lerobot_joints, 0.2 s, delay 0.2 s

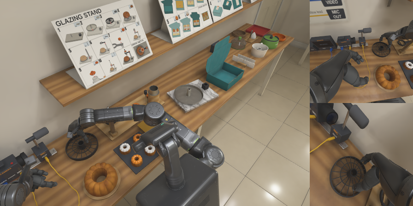R joints 122 -8 -93 54 80 -69 47, 652 146 94, -1 -1 -100, 95 32 -1, 82, tips 15 -2 124, 24 96 125, 6 96 125, -10 41 66, -22 39 59. L joints 105 80 -35 109 105 -103 63, 417 350 247, -2 -53 -84, -95 -25 18, 53, tips 15 -13 124, 24 -81 126, 6 -81 125, -10 -40 66, -21 -39 60. Torso joints 114. Base. Camera -112 291 987, 54 -48 -69, -66 -75 0
{"right_j1.pos": 122.1, "right_j2.pos": -7.6, "right_j3.pos": -93.0, "right_j4.pos": 54.0, "right_j5.pos": 80.0, "right_j6.pos": -68.9, "right_j7.pos": 46.8, "right_grip.pos": 86, "right_thumb_x.pos": 15.2, "right_thumb_y.pos": -1.8, "right_thumb_z.pos": 124.3, "right_index_x.pos": 23.9, "right_index_y.pos": 95.5, "right_index_z.pos": 125.3, "right_middle_x.pos": 6.0, "right_middle_y.pos": 95.9, "right_middle_z.pos": 125.3, "right_ring_x.pos": -9.6, "right_ring_y.pos": 40.5, "right_ring_z.pos": 65.7, "right_little_x.pos": -21.6, "right_little_y.pos": 39.1, "right_little_z.pos": 59.4, "left_j1.pos": 105.1, "left_j2.pos": 79.6, "left_j3.pos": -34.7, "left_j4.pos": 108.7, "left_j5.pos": 104.8, "left_j6.pos": -102.5, "left_j7.pos": 62.9, "left_grip.pos": 56, "left_thumb_x.pos": 15.2, "left_thumb_y.pos": -12.7, "left_thumb_z.pos": 124.0, "left_index_x.pos": 23.8, "left_index_y.pos": -80.9, "left_index_z.pos": 125.6, "left_middle_x.pos": 6.3, "left_middle_y.pos": -81.3, "left_middle_z.pos": 125.2, "left_ring_x.pos": -9.6, "left_ring_y.pos": -40.0, "left_ring_z.pos": 66.3, "left_little_x.pos": -21.1, "left_little_y.pos": -39.1, "left_little_z.pos": 59.6, "t1.pos": 113.8, "forward.pos": 0.0, "left.pos": 0.0, "turn_left.pos": 0.0}

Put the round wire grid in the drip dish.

{"right_j1.pos": 121.6, "right_j2.pos": -8.7, "right_j3.pos": -93.0, "right_j4.pos": 51.9, "right_j5.pos": 79.6, "right_j6.pos": -68.1, "right_j7.pos": 45.9, "right_grip.pos": 86, "right_thumb_x.pos": 15.1, "right_thumb_y.pos": -1.8, "right_thumb_z.pos": 124.3, "right_index_x.pos": 23.8, "right_index_y.pos": 95.5, "right_index_z.pos": 125.3, "right_middle_x.pos": 6.1, "right_middle_y.pos": 95.8, "right_middle_z.pos": 125.3, "right_ring_x.pos": -9.6, "right_ring_y.pos": 40.6, "right_ring_z.pos": 65.5, "right_little_x.pos": -21.1, "right_little_y.pos": 38.8, "right_little_z.pos": 59.8, "left_j1.pos": 105.1, "left_j2.pos": 79.6, "left_j3.pos": -34.6, "left_j4.pos": 108.7, "left_j5.pos": 104.9, "left_j6.pos": -102.5, "left_j7.pos": 62.9, "left_grip.pos": 56, "left_thumb_x.pos": 15.2, "left_thumb_y.pos": -13.1, "left_thumb_z.pos": 124.0, "left_index_x.pos": 23.8, "left_index_y.pos": -81.1, "left_index_z.pos": 125.6, "left_middle_x.pos": 6.4, "left_middle_y.pos": -81.3, "left_middle_z.pos": 125.1, "left_ring_x.pos": -10.4, "left_ring_y.pos": -40.0, "left_ring_z.pos": 65.8, "left_little_x.pos": -20.8, "left_little_y.pos": -39.2, "left_little_z.pos": 59.6, "t1.pos": 113.9, "forward.pos": 0.0, "left.pos": 0.0, "turn_left.pos": 0.0}
